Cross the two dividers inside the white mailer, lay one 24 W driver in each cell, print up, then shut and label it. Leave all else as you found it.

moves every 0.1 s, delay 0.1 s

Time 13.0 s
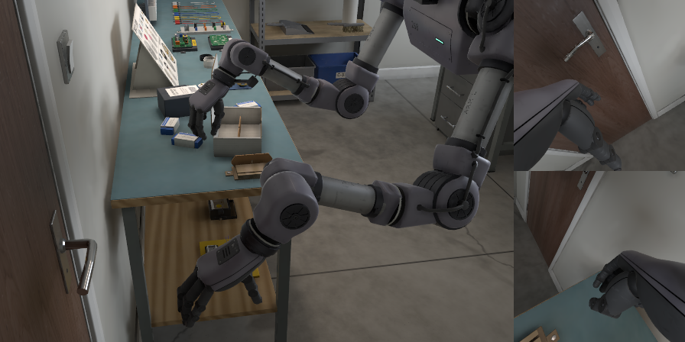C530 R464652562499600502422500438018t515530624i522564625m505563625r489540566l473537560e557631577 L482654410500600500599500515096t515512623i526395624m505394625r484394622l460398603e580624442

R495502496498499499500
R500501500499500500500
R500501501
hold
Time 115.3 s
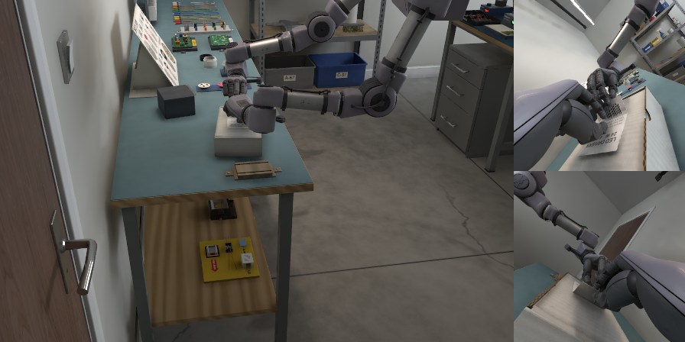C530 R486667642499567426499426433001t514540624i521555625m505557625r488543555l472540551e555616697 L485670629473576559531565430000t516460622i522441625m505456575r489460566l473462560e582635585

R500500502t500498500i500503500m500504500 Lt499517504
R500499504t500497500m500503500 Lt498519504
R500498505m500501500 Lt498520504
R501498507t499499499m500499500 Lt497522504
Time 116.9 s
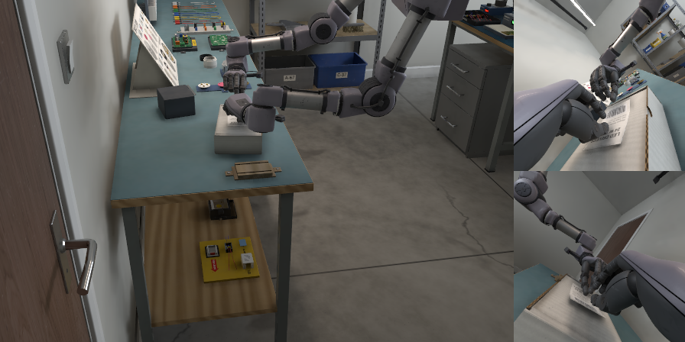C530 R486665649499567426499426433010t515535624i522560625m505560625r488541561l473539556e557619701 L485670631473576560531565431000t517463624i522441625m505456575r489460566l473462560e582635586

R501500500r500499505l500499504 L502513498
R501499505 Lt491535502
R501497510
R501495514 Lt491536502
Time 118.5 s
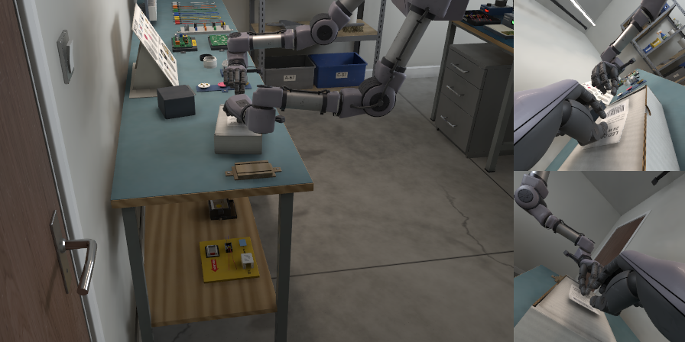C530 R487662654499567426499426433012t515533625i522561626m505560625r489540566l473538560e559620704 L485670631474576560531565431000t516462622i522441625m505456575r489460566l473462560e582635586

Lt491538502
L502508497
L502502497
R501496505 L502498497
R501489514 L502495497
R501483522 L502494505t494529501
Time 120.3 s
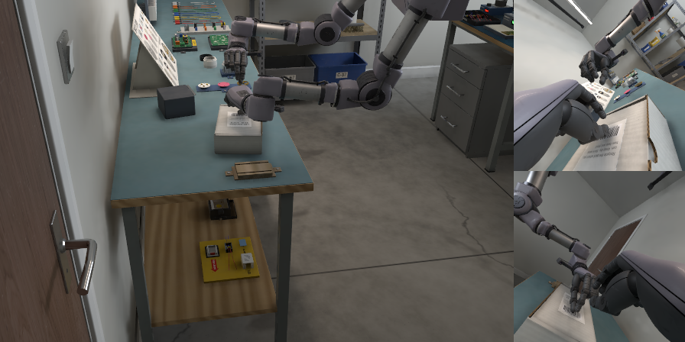C530 R487651666499567426499426433012t515533625i522561626m505560625r489540566l473538560e563623712 L486670645474577559530564430000t516463623i522441625m505456575r489460566l473462560e582635598

L501494500
L501487499t500505501
L500483496t499503501
L500486495
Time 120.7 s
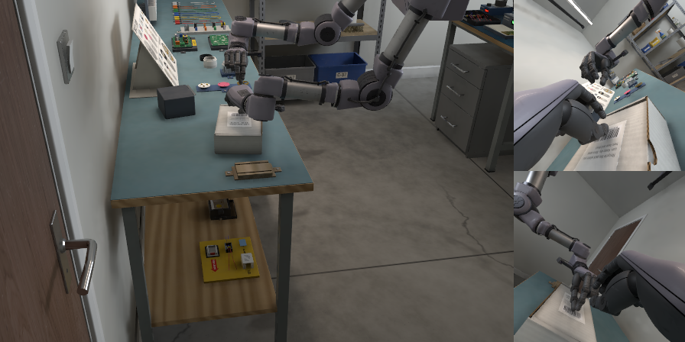C530 R487651666499567426499426433012t515533625i522561626m505560625r489540566l473538560e563623712 L486667645474577559531564430002t516465624i522441625m505456575r489460566l473462560e583635598

L500493497
L500499499
hold
hold
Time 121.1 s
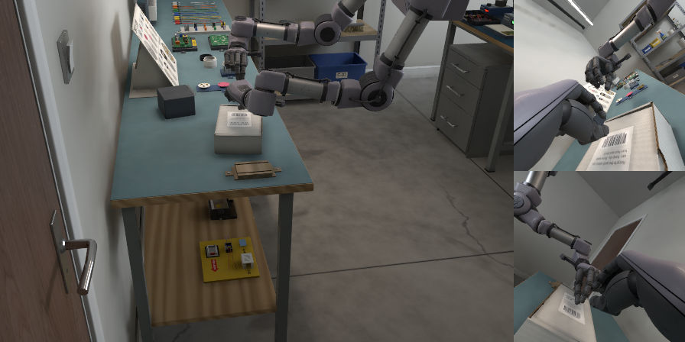C530 R487651666499567426499426433012t515533625i522561626m505560625r489540566l473538560e563623712 L486664644474577559531564430003t515467625i522441625m505456575r489460566l473462560e583635598

hold
R500497502t500499500i500501500m500501500 L500495493t500502500i500498501
R500494503t500496500i500504500m500504500 L500488486t500506500i501494501
R500491504t500492500i501508500m500508500 L500480477t500509500i501491500
R500490504t500490500i501510500m500510500 L500473473t500511500i501490500
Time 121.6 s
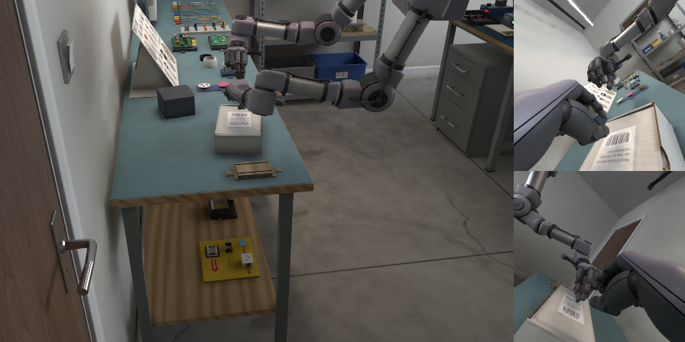C530 R487649666499567426499426433017t515531625i522563626m505563625r489540566l473538560e564623713 L486661640474577559531564430008t515470625i522437626m505456575r489460566l473462560e584636594

R500490506t500489500i501511500m500511500 L500466469t500511500i501489500
R500490506t500489500i501511500m500511500 L499463470t500511500i501489500
R500491505t500489500i501511500m500511500 L500469475t500510500i501490500
R500492503 L500477482
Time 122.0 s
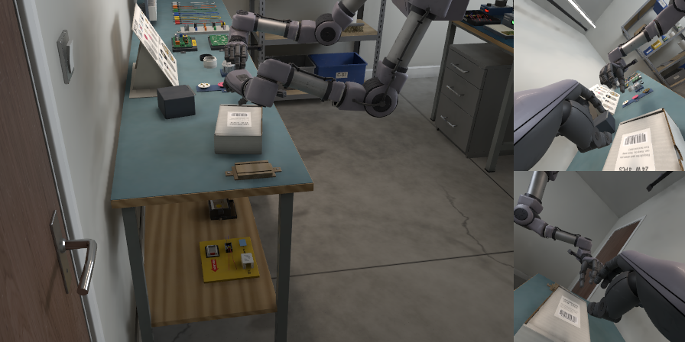C530 R487645669499567426499426433043t515518625i523576626m505576625r489540566l473538560e564623715 L485647628474577559531564430028t515483625i523424626m505456575r489460566l473462560e583635583

R500495502 L500488490
L500495496
hold
hold
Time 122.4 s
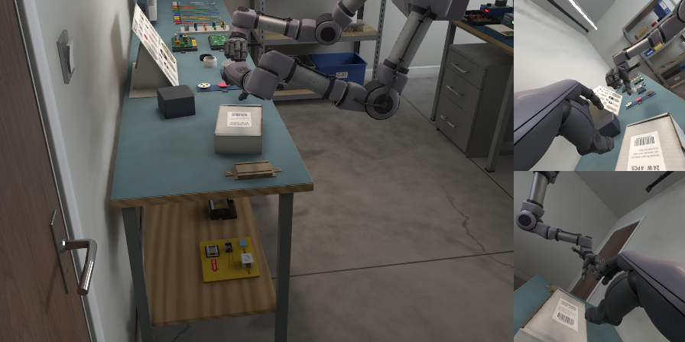C530 R487643669499567426499426433054t514513625i524582626m505582625r489540566l473538560e564623715 L485643624474577559531564430035t515488625i524419626m505456575r489460566l473462560e582634579

hold
hold
L499501500
hold
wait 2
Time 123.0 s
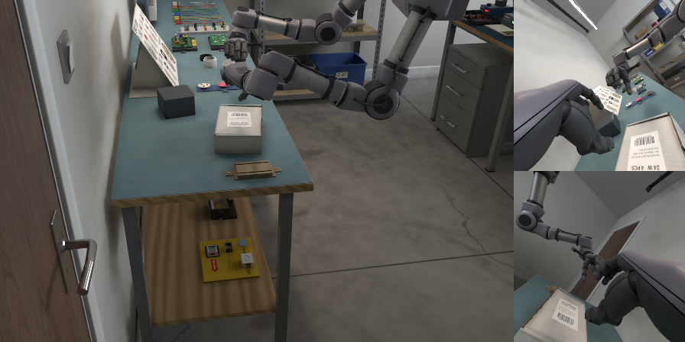C530 R487643669499567426499426433054t514512625i524582626m505582625r489540566l473538560e564623715 L485643624474577559531564430035t515488625i524419626m505456575r489460566l473462560e582634579

hold
hold
hold
hold
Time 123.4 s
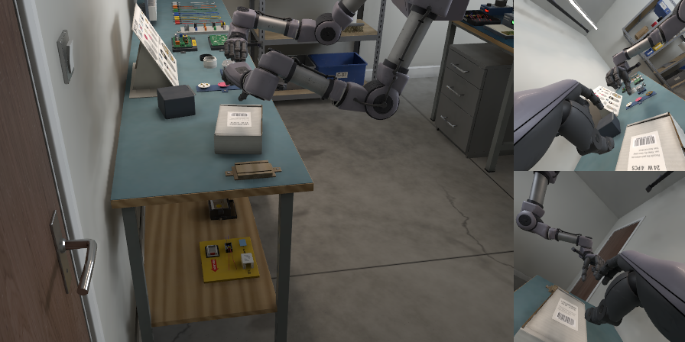C530 R487643669499567426499426433054t514512625i524582626m505582625r489540566l473538560e564623715 L485643624474577559531564430035t515488625i524419626m505456575r489460566l473462560e582634579

hold
hold
hold
hold
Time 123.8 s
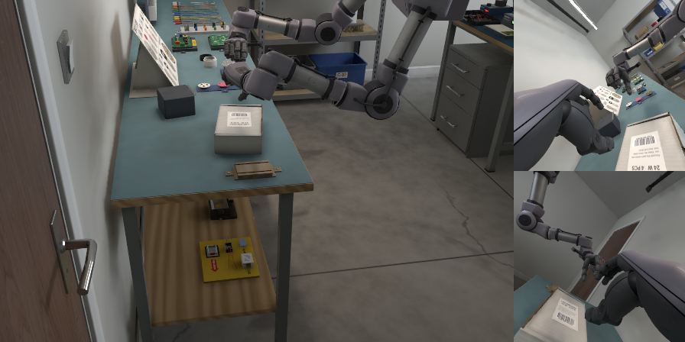C530 R487643669499567426499426433054t514512625i524582626m505582625r489540566l473538560e564623715 L485643624474577559531564430035t515488625i524419626m505456575r489460566l473462560e582634579

done
